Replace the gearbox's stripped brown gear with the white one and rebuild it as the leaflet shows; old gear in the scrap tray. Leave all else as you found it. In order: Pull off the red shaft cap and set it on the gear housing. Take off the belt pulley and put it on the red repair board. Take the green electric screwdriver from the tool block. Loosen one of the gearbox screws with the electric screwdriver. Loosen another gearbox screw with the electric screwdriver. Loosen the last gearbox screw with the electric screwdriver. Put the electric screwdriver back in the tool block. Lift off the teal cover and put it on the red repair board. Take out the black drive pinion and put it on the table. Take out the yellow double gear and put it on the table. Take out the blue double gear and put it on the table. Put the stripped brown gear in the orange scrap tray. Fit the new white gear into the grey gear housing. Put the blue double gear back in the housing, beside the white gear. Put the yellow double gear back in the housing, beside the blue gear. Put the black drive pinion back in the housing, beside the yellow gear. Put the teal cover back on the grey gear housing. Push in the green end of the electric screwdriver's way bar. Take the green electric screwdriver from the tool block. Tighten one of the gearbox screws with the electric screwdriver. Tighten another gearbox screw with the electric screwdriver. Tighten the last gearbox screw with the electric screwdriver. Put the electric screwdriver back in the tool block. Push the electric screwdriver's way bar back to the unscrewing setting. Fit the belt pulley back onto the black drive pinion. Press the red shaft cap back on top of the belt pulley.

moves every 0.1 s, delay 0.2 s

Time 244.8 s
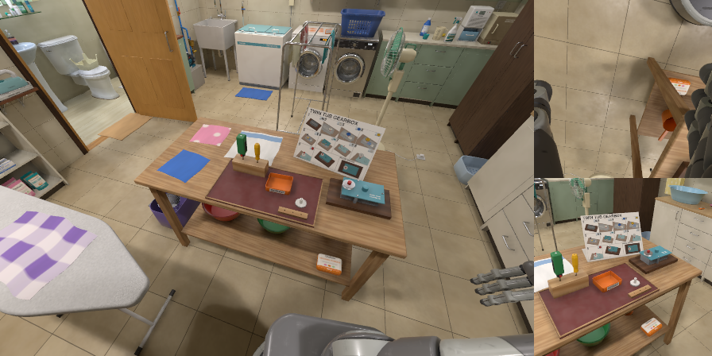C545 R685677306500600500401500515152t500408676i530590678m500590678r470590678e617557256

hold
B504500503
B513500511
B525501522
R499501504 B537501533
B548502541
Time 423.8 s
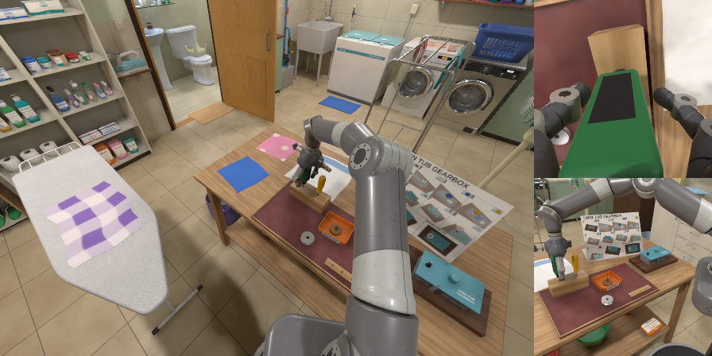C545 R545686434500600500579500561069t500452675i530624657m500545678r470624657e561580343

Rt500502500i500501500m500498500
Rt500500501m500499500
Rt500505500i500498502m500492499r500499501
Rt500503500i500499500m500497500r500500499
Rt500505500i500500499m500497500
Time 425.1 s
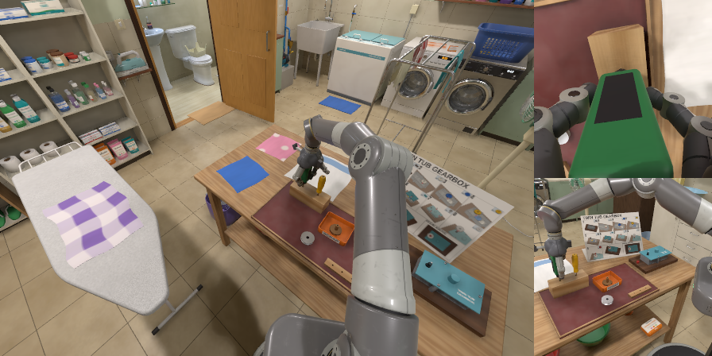C545 R545686434500600500579500561043t500464676i530618662m500530677r470614666e561580343

Rt500505499i500492505m500494499r500492505
Rt500503499i500495503m500497499r500494504
R500499500t500501500i500502499m500499500r500499500
Rt500499500i500505497m500501500r500502499
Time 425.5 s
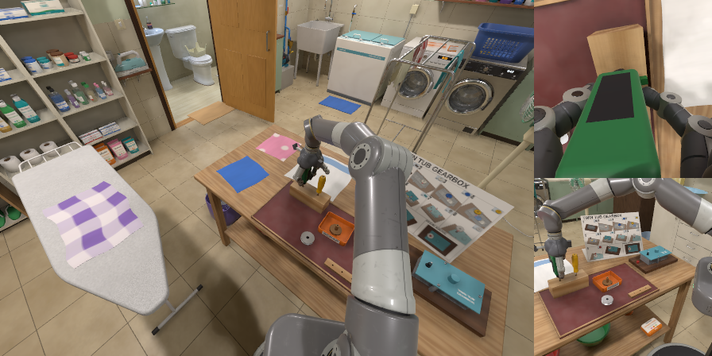C545 R545686434500600500579500561038t500466675i530609669m500528677r470613667e561580343

R500498500t500498500m500501500r500507495
R500497500t500496500m500503500
R500489500t500495500m500504500r500505496
R500480500t500491500i500507495m500510500r500511492
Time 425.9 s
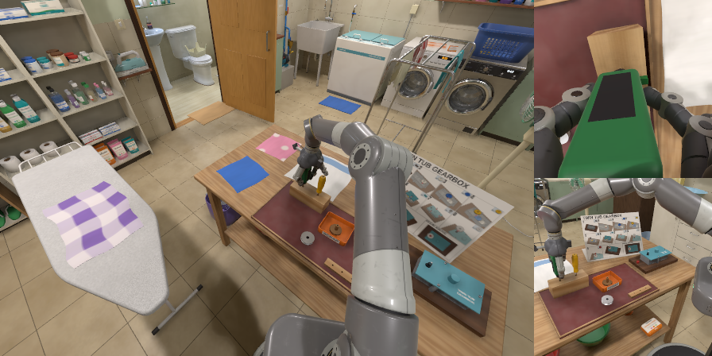C545 R545686434500600500579500561041t500465676i530611667m500530678r470606672e561580343

R500472499t500493500i500510493m500509500r500512491
R500468499i500510492m500507500r500512491
R500466500i500507494r500509493
R500466500m500502500r500506495
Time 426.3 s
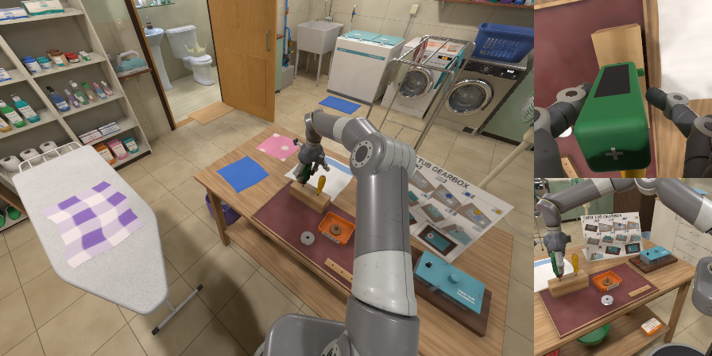C545 R545678434500600500579500561056t500458676i530617663m500538678r470610669e561576341

R500466500i500503498r500506495
R500466500r500512490
R500466499
R500467496499498500500r500510491
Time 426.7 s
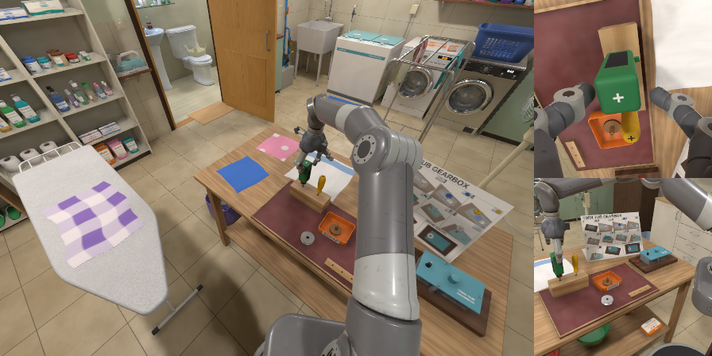C545 R545663434500600500579500561061t500456676i530624657m500541678r470614666e559570338

R500472486499494500500r500504496e504482487
R499482474499490500500e510474478
R499494463500486500500r500503497e512469471
R499506456500484500500
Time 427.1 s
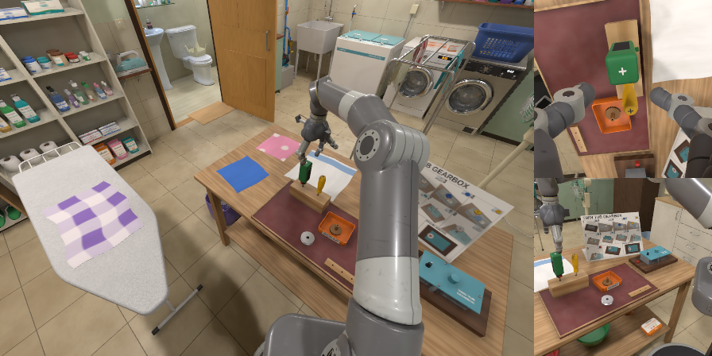C545 R545649431500600500577500564062t500456676i530625657m500541678r470623659e559564334

R498513453499483500500
R498517453499483501500
R499521454499483501500r500504496
R499524454499483500500
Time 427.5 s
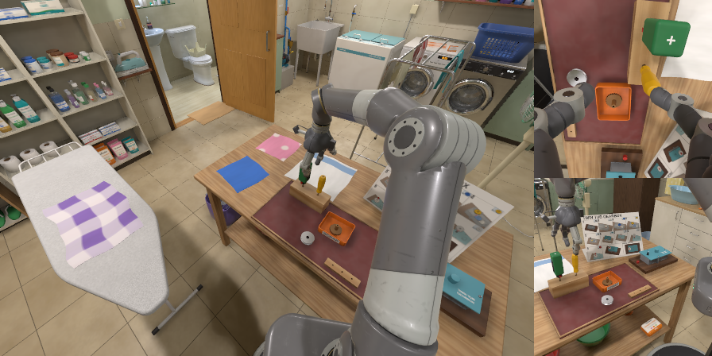C545 R545650413500600500559500580062t500456676i530625657m500541678r470622660e564550321

R498527456499483500500r500503497
R498529458499484500500e508492485
R499533461499485500500
R500536464499487500500r500503497
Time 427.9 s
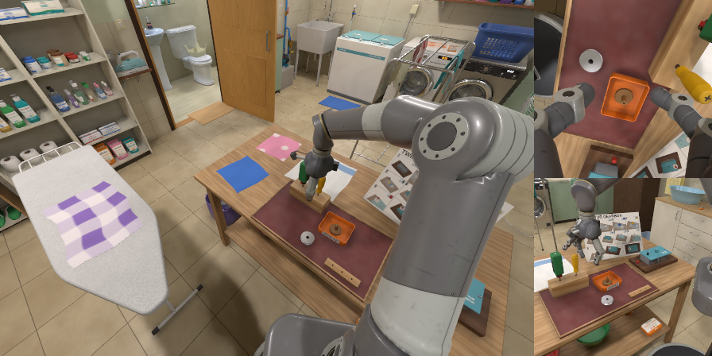C545 R544660393500600500536500593062t500456676i530625657m500541678r470622660e566543310

R499538471499490501500
R499539480499493501500
R500541488500495500500r500503497
R499542493500497500500
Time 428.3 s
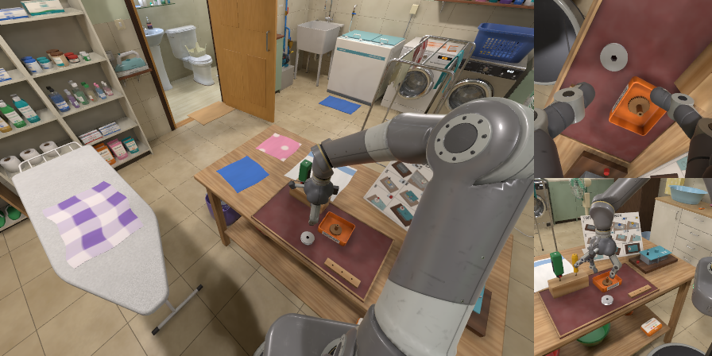C545 R544676377500600499516501599062t500456676i530624657m500541678r470621660e569542308

R499541496
R500539498r500503497e503521524
R500531500
R500522500r500503497
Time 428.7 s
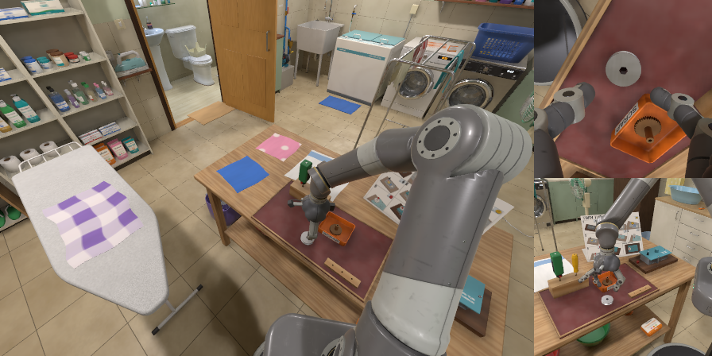C545 R544695373500600498511502599062t500456676i530624657m500541678r470620661e571549317

R500511500r500503497
Rr500503497
Rr500503497
hold
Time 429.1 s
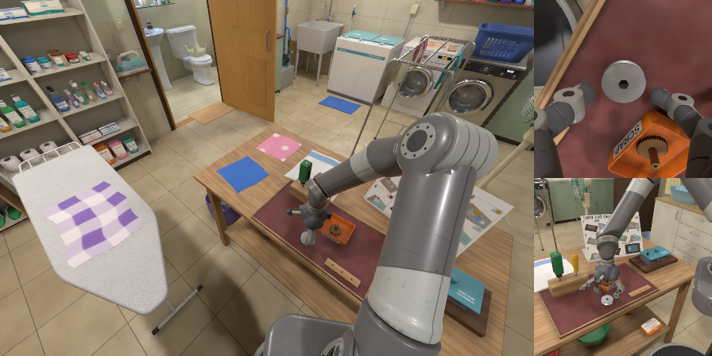C545 R544705373500600498511502599062t500456676i530624657m500541678r470618663e571556323

R500501500r500505496
R500506499
R501511499
R500513500r500505496
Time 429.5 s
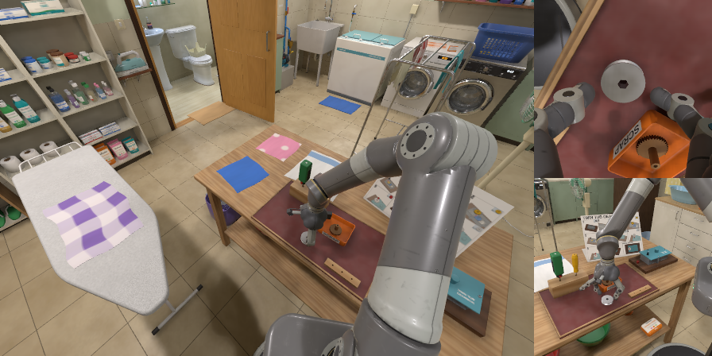C545 R544705373500600499511501599062t500456676i530624657m500541678r470616664e571556323

R500512501501500499500r500505496
R500510500
R500506500t500504500m500496500
R500503500t500505500
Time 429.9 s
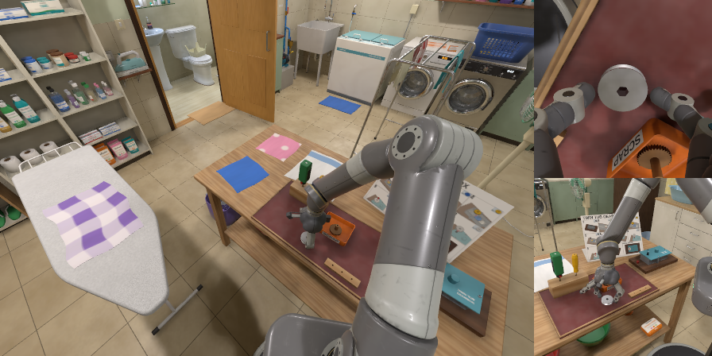C545 R544711373500600499511501599062t500456676i530624657m500541678r470622660e570558327

R500502500m500496500
Rt500505500m500496500
Rt500499500m500496500
Rt500502500r500499501
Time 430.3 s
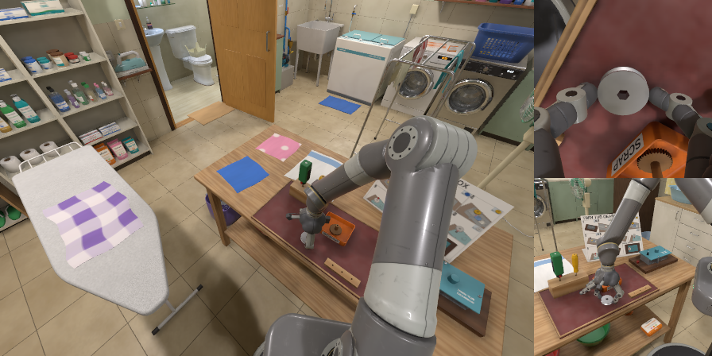C545 R544712373500600500512500599056t500460676i530624657m500539678r470625657e569559328

Rt500506499i500497503m500491499r500495504
R500499499t500510498i500493506m500485497r500493506
R501491499i500492506r500493506
R503481499t500511498i500492506m500485497r500492506
R509473496500501500500i500492506r500492506
R518471493500503500500i500492505r500492506
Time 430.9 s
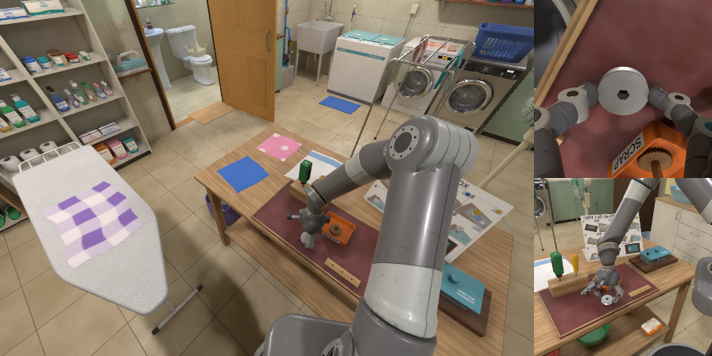C545 R544711373500600500511500599053t500461676i530619662m500537678r470619662e569558326

R532473490500505501500i500492505r500492505
R542477486499507501500t500510498i500492505r500492505e523485469
R547479484499508500500i500492505r500493504e522486469
R547480483499507500500i500492505r500493504
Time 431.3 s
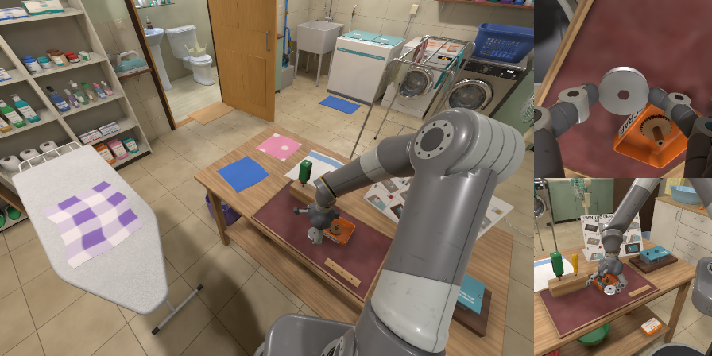C545 R552699370500600500516500599053t500462676i530609669m500538678r470610669e574550316

R546480484500507500500i500493504r500494503
R547480484500508500500
R548481483499508500500i500497501r500496502
R548482483499507500500r500496502
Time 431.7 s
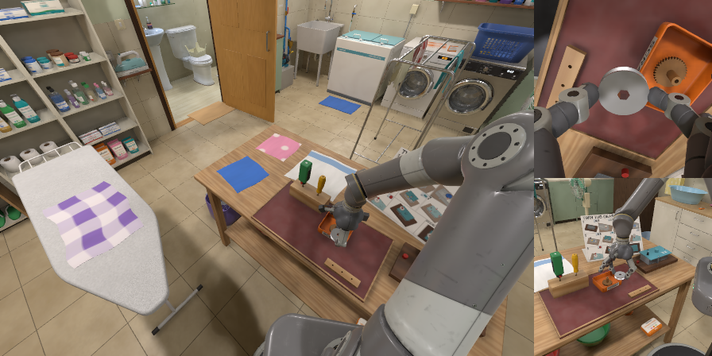C545 R570691364500600500525500597053t500462676i530601674m500538678r470602673e581544302

R548486484500507500500i500498501
R549491484500508500500i500497501
R550497483500508499500e516503485
R551502483500508499500
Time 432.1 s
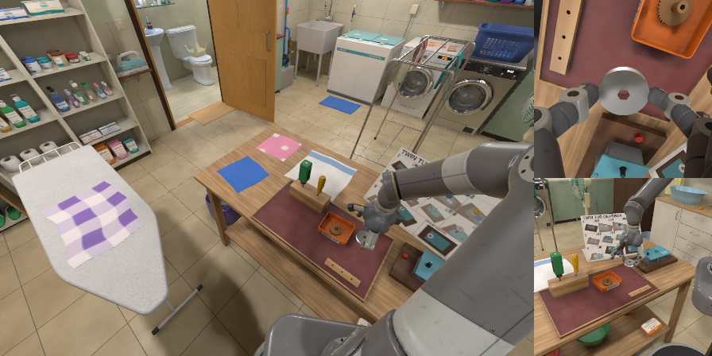C545 R594682357500600500538500593053t500462676i530597675m500538678r470597676e586540291

R551504482500508500500
R550505483500508500500
R550507483500508499500
R550507483500508499500
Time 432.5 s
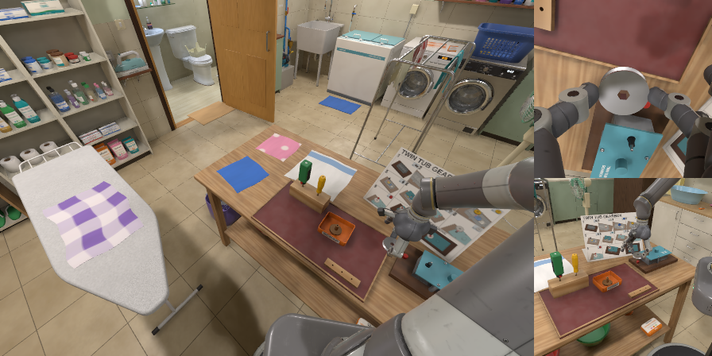C545 R616682349500600500549500587053t500462676i530594676m500538678r470596676e593542285

R547506483500508499500
R542505485500507499500
R532504489500505500500e515511494
R522503492500503500500e511508495
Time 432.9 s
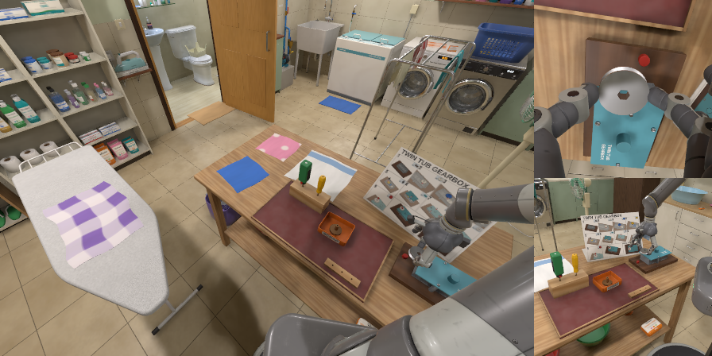C545 R638685342500600500559500581053t500462676i530594676m500538678r470596676e601547282

R511501496500502499500e505503498
hold
hold
hold
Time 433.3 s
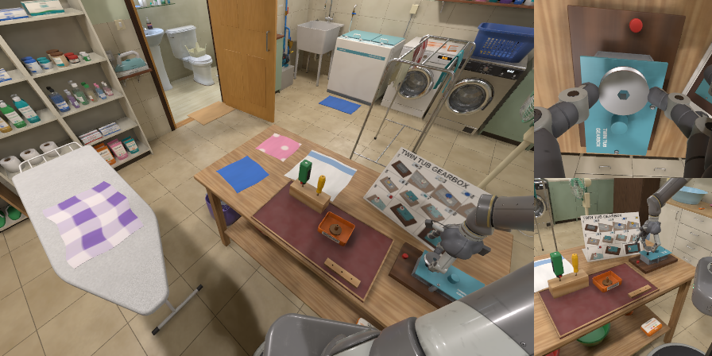C545 R649687338500600500564500577053t500462676i530594676m500538678r470596676e606550280

R500505499
R500510499
R500510500
R500507500
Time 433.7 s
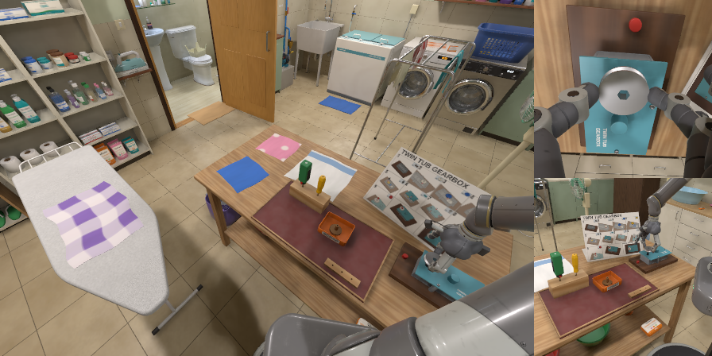C545 R649688338500600500564500577053t500462676i530594676m500538678r470596676e607550280

R500504500
hold
hold
hold
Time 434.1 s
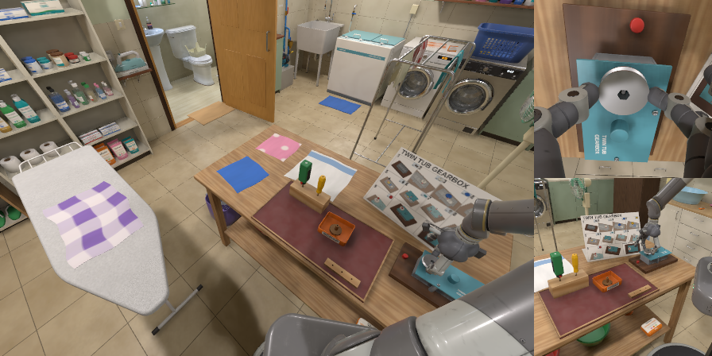C545 R649691338500600500564500577053t500462676i530594676m500538678r470596676e608552281

R500500499
R500501499500499500500
hold
R500501500
hold
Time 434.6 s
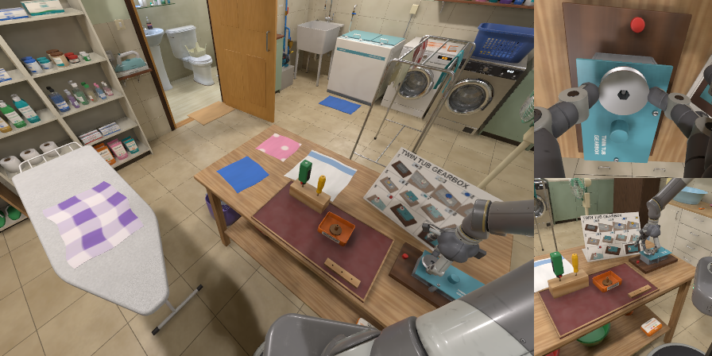C545 R649692338500600500563500578053t500462676i530594676m500538678r470596676e608552281

hold
R499501500
R500501499
hold
R501501500
R500502501
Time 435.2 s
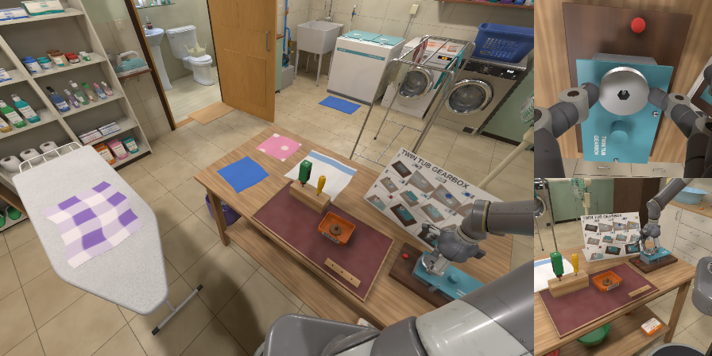C545 R649692338500600500563500578053t500462676i530594676m500538678r470596676e609552281

hold
R499502500
hold
hold
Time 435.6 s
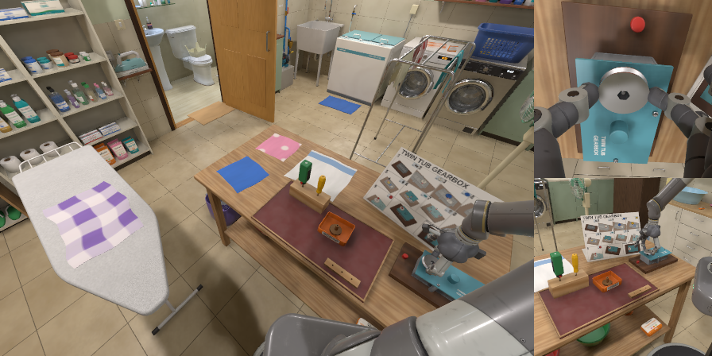C545 R649692338500600500563500578053t500462676i530594676m500538678r470596676e609552281

hold
R500502500
R500505500t500507499m500488498r500499500
R500505500t500502500m500496500
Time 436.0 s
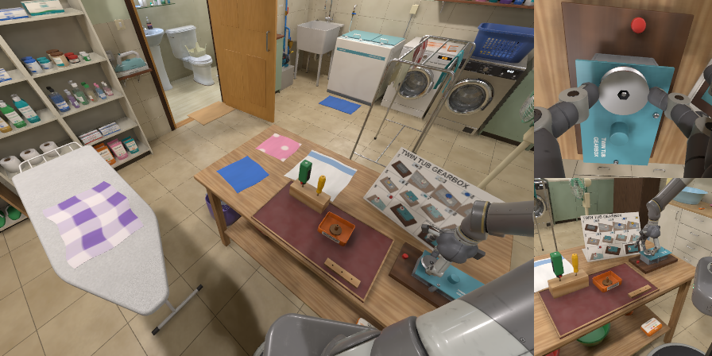C545 R649693338500600500563500578053t500462676i530594676m500538678r470596676e609553281

R500503500t500499500m500501500r500501500
Rt500498500m500502500r500501500
Rt500497500m500503500
Rt500496500m500504500
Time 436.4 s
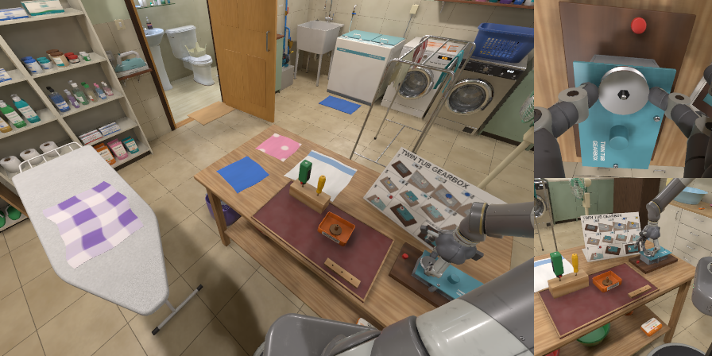C545 R649695338500600500563500578055t500461676i530594676m500539678r470595676e610554282

Rt500493500i500515492m500505500r500514492
Rt500495500i500520489m500503500r500520487
Ri500522487m500502500r500520487
R500498500i500517488r500516489
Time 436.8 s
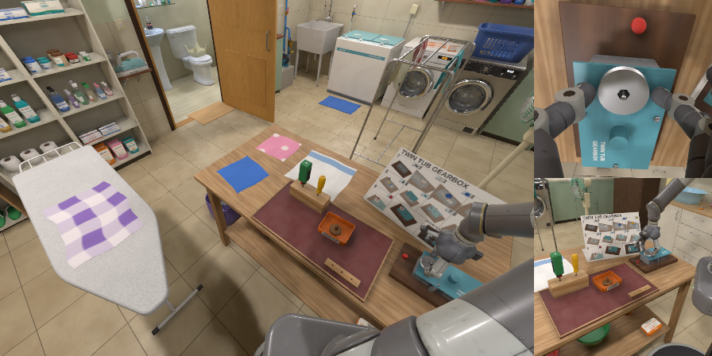C545 R649695338500600500563500578064t500456676i530601673m500543678r470602673e610554282

R500490500i500511491r500510492
R500481500i500507494r500507494
R499474500i500504496
R498473503t500506500i500503498m500494500
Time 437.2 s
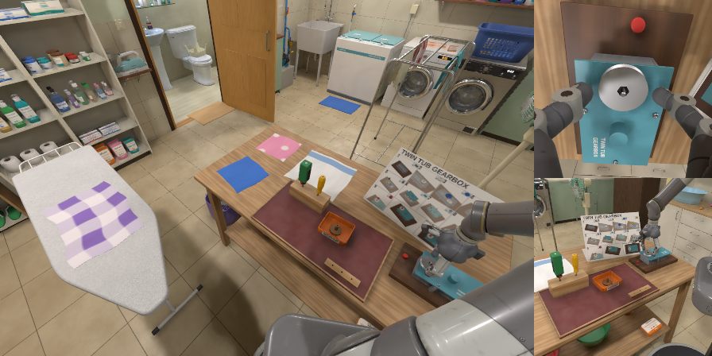C545 R649692338500600500563500578067t500454676i530621660m500544678r470621660e609553281

R492483512t500512500m500488500
R486498520499501501500t500512500m500488500
R483518524499502501500t500512500m500488500
R484533522499502500500t500512500m500488500e511519522
